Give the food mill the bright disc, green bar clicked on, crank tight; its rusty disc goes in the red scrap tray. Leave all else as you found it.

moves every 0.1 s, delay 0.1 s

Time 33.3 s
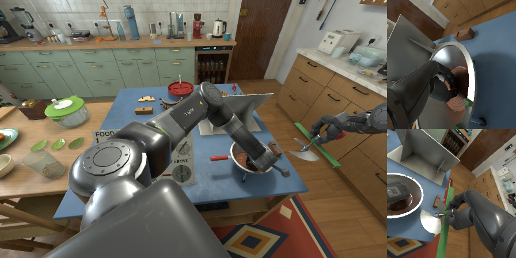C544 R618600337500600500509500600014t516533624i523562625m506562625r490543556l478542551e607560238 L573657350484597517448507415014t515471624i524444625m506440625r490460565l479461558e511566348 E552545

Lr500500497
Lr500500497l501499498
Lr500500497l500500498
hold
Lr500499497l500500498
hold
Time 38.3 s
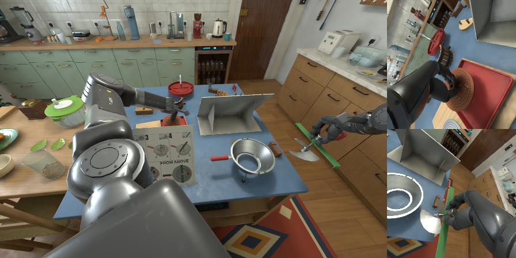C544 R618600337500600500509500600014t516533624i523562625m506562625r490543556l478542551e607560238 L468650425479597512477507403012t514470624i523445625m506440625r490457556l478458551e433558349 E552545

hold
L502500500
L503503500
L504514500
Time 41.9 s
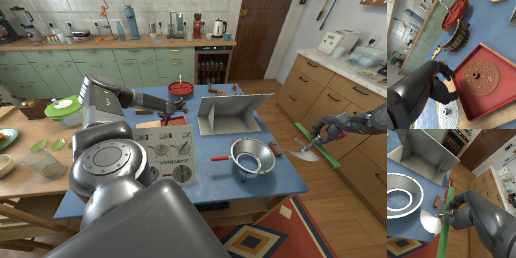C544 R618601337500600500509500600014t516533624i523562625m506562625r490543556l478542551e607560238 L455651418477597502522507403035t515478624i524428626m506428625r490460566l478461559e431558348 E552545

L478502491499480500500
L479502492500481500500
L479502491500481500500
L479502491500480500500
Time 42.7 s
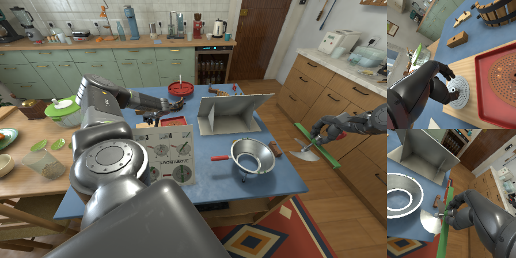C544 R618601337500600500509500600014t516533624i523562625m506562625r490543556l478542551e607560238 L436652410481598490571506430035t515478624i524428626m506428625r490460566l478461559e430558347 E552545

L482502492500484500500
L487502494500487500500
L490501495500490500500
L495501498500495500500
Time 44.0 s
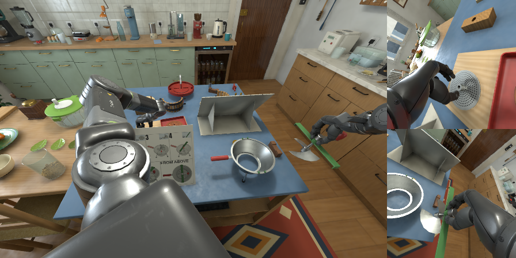C544 R619601337500600500509500600014t517533624i523562625m506562625r490543556l478542551e607560238 L427658405486598485588506453035t515478624i524428626m506429625r490460566l478461559e433560348 E552545

L501515500
L501509500
hold
Lt500499500
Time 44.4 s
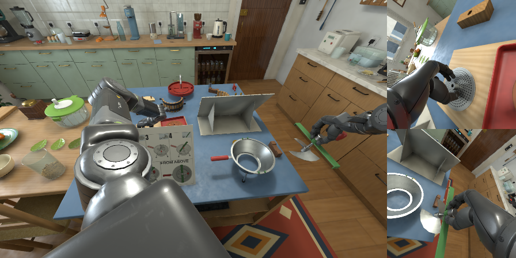C544 R618601337500600500509500600014t517533624i523562625m506562625r490543556l478542551e607560238 L427664405486598485588506453035t515478624i524428626m506429625r490460566l478461559e436563350 E552545

Lt500496500i500505500m500504500
Lt500495500i500506500m500505500
L501501501i500506500m500505500
Lt500496500i500506500m500505500
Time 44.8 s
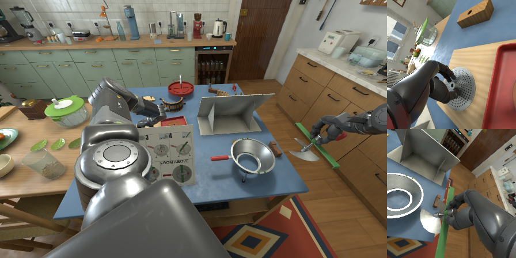C544 R618601337500600500509500600014t517533624i523562625m506562625r490543556l478542551e607560238 L427664405486598485588506453027t515475624i524433626m506433625r490460566l478461559e436563350 E552545

Lt500496500i500506500m500505500
Lt500496500i500506500m500505500
Lt500501500i500506500m500505500
Li500506500m500505500
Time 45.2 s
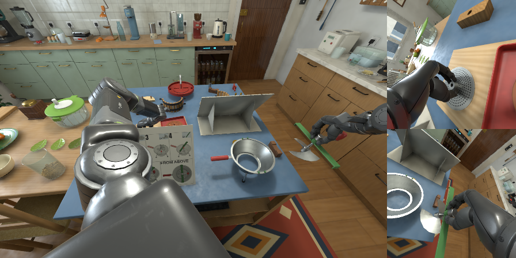C544 R618601337500600500509500600014t517533624i523562625m506562625r490543556l478542551e607560238 L427664405486598485588506453017t515471624i524440626m506438626r490460566l478461559e437563350 E552545

Lt501497499i500502499m500501499
Lt501488497i499502498m500502498r500499499l501500499
Lt502481495i499505497m500504497r500500497l501500497
Lt501487497i499505498
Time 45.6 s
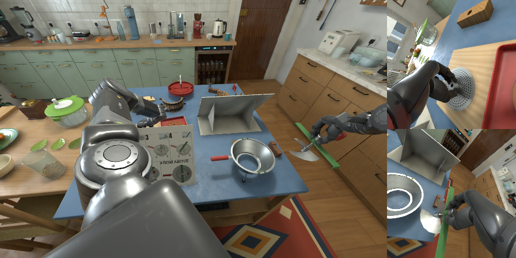C544 R618601337500600500509500600014t517533624i523562625m506562625r490543556l478542551e607560238 L427665405486598485588506453014t515470624i524442625m506440625r490460565l479461559e437563350 E552545

Li499506498r500500497l501500497
Lr500500497
Lr500500497l501499498
Lr500500497l500500498
hold
Lr500499497l500500498
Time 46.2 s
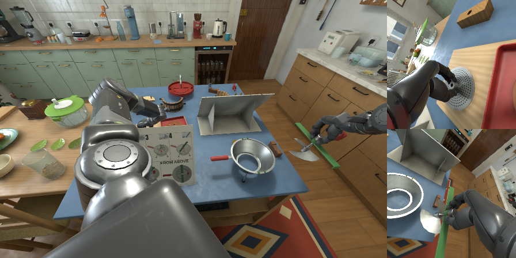C544 R618601337500600500509500600014t517533624i523562625m506562625r490543556l478542551e607560238 L427665405486598485588506453014t515469624i524442625m506440625r490460559l479461554e437563350 E552545

Rt500515495
L501499500
Lr499499499l500499499
hold
hold
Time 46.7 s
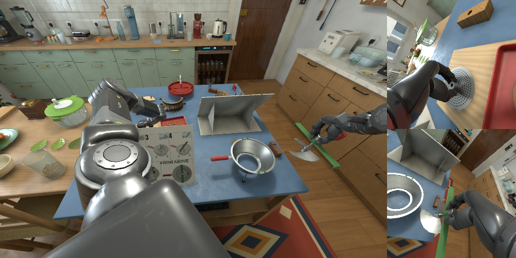C544 R618601337500600500509500600014t516533624i523562625m506562625r490543556l478542551e607560238 L427664405486598485588506453014t515469624i524442625m506440625r490459557l479460552e436563350 E552545

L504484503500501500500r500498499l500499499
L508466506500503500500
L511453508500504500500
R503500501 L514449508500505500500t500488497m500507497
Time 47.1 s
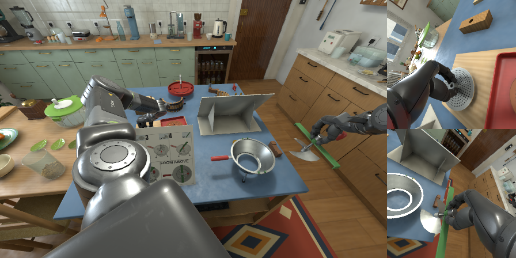C544 R618601337500600500509500600014t516533624i523562625m506562625r490543556l478542551e607560238 L429655407485598486587506451011t516468624i523445624m506439625r490457556l478459551e433560348 E552545

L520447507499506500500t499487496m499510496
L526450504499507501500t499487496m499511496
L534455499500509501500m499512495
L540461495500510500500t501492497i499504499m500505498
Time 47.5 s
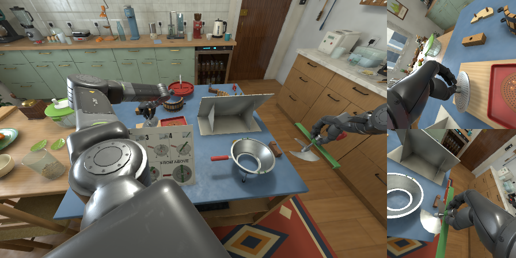C544 R619601337500600500509500600014t516533624i523562625m506562625r490543556l478542551e608560238 L437633409484598487582506443000t515458621i523447623m505447622r490457556l478459551e425556344 E552545

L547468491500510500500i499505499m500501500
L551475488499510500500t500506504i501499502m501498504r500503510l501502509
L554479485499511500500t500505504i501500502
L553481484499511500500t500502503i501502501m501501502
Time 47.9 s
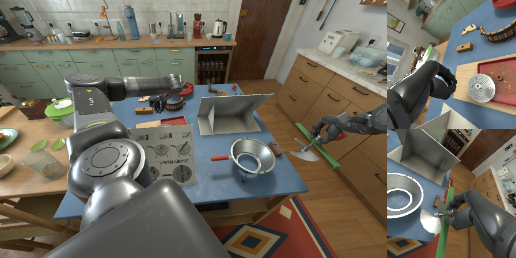C544 R619601337500600500509500600014t516533624i523562625m506562625r490543556l478542551e607560238 L456620405482598489573506432000t515460623i523447625m506447624r490460562l479460556e426555344 E552545

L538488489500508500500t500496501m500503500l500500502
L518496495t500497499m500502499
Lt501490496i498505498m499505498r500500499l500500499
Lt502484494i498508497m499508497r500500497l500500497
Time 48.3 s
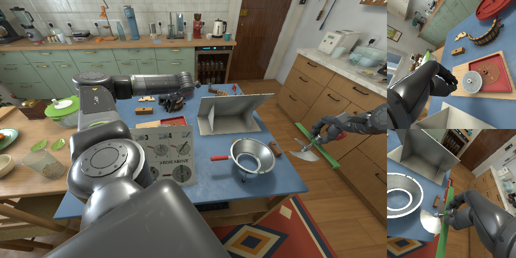C544 R618601337500600500509500600014t516533624i523562625m506562625r490543556l478542551e607560238 L468615401481598491566506425000t515459624i524449626m506449625r490460566l479461560e430555347 E552545

L501501500t501487496i498506498m499506498l501500497
R503501501 Lt500497499i499502499m500501499r500500497l501499497
Lm500501499l501500498
L499506502t500501500i500499500m501498500
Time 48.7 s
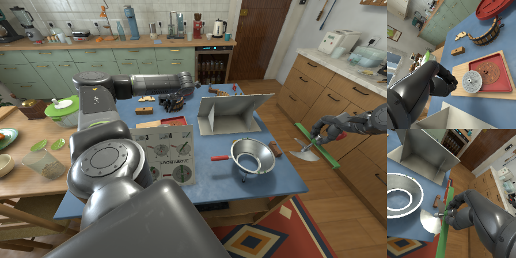C544 R618601337500600500509500600014t516533624i523562625m506562625r490543556l478542551e607560238 L468615401481598491566506425000t515458624i523450625m506450625r490460562l479460556e430555347 E552545

L495515505500498500500t500510501i502489501m501489501r500500502l500500502
L490525507500497500500t500518501i501482501m500486501r500499503l500501502
L487530509500496500500t500518500i500482500m500482500r500499504l500501503
L485533510500496500500r500500502l500500502
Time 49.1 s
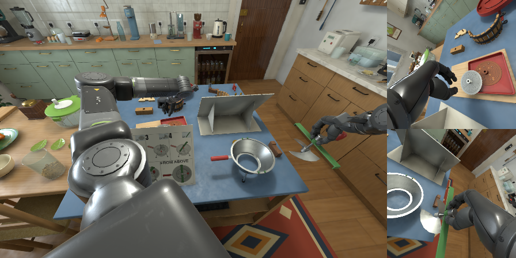C544 R618601337500600500509500600014t516533624i523562625m506562625r490543556l478542551e607560238 L465622403482598490568505427019t515471625i525436626m506438626r490460564l479461557e430556347 E552545

L485535510500496500500
L486532510500496500500i500498500r500500501l500500501
L487530509501496500500
L489527508501497500500
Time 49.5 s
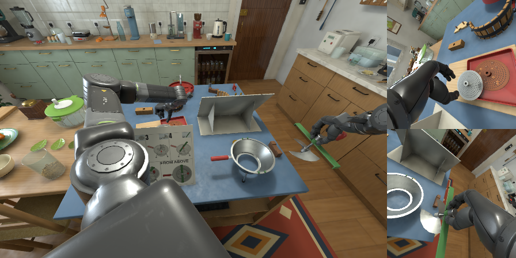C544 R618601337500600500509500600014t516533624i523562625m506562625r490543556l478542551e607560238 L458636407483598489573505431035t515478624i524429626m506428625r490460566l479461559e433558349 E552545

L491522507500498501500
L493517506500498501500
L495513504500498500500
L497508502
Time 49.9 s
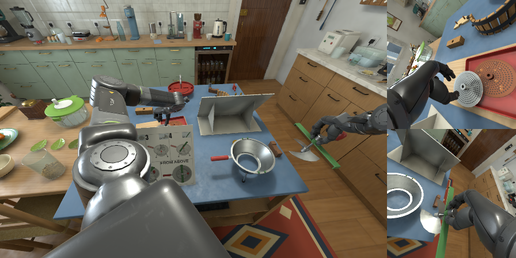C544 R618601337500600500509500600014t516533624i523562625m506562625r490543556l478542551e607560238 L454645410482598488575506434035t515478624i524428626m506428625r490460566l479461560e436560350 E552545

L500504501
hold
hold
L501510501t500499500
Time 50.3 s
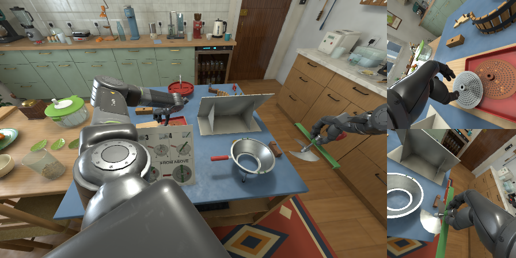C544 R618601337500600500509500600014t516533624i523562625m506562625r490543556l478542551e607560238 L453646410483598488575505435035t515478624i524428626m506428625r490460566l479461560e436561350 E552545

L501519502
L501524501
L501522501
L501518500
